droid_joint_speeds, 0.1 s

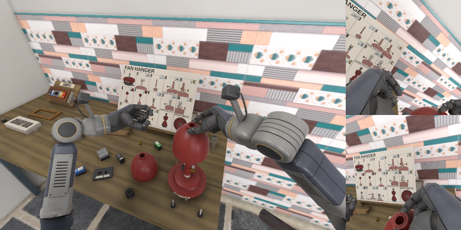R joints 42 67 -56 124 47 -82 98, 486 -61 1073, 27 73 -62, 94 -34 2, 15, tips 14 26 124, 15 67 125, 7 45 63, -10 43 56, -22 42 51. L joints 27 39 -20 97 78 -75 42, 527 66 1064, -12 -97 -21, -99 13 0, 17, tips 17 -24 107, 17 -70 107, 6 -44 74, -10 -40 66, -21 -39 59. Torso joints 502. Base. Head 0 36. Camera 121 0 1379, 81 0 -59, 0 -100 0

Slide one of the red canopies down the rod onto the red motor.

[0.24, -0.31, -0.38, 0.11, -0.25, 0.31, 0.00, 1.00, 0.000, 0.000, 0.000, 0.000, 0.000, 0.000, 0.000, 0.000, 0.000, 0.000, 0.000, 0.000, 0.000, 0.000, 0.000, -0.01, 0.06, 0.01, 0.01, 0.00, -0.01, 0.07, 0.82, 0.000, 0.000, 0.000, 0.000, 0.000, 0.000, 0.000, 0.000, 0.000, 0.000, 0.000, 0.000, 0.000, 0.000, 0.000, -0.024, 0.000, 0.000, 0.00, 0.00, 0.00]
